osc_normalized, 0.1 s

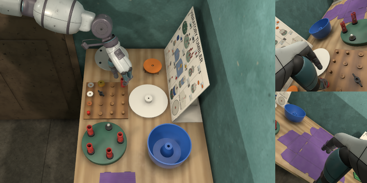R 563 -148 206, 0 -1 -100, 100 0 0, 119, tips 21 -14 152, 30 130 154, 6 130 154. L 776 477 93, 1 0 -100, -67 74 0, 18, tips 21 -31 153, 23 -85 155, 9 -55 93. Base. Camera 756 -258 1098, 7 55 -83, 100 -8 3

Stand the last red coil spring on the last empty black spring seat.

[0.000, 0.000, 0.000, 0.000, 0.000, 0.000, -1.00, 0.000, 0.000, 0.000, 0.000, 0.000, 0.000, 0.000, 0.000, 0.000, 0.021, 0.031, -0.030, 0.000, 0.000, 0.000, 0.70, 0.000, 0.000, 0.000, 0.000, 0.000, 0.000, 0.000, 0.000, 0.000, 0.000, 0.000, 0.000]
